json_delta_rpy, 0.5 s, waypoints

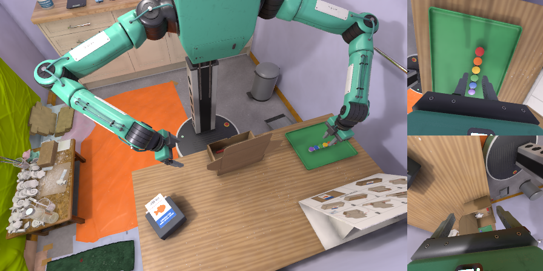R 476 -269 184, 0 49 -87, -99 14 8, 100. L 575 437 65, 1 1 -100, 100 -1 1, 33. Base. Camera 874 -264 896, -52 14 -84, 30 95 -3

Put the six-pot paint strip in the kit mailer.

{"right": {"position": {"x": 0.9, "y": 0.0, "z": -0.1}}, "left": {"position": {"x": 1.9, "y": -5.6, "z": -40.1}, "rotation": {"roll": -0.1, "pitch": 0.4, "yaw": 0.5}}, "base": {"forward": 0.0, "left": -0.1, "turn_left": 0.0}}
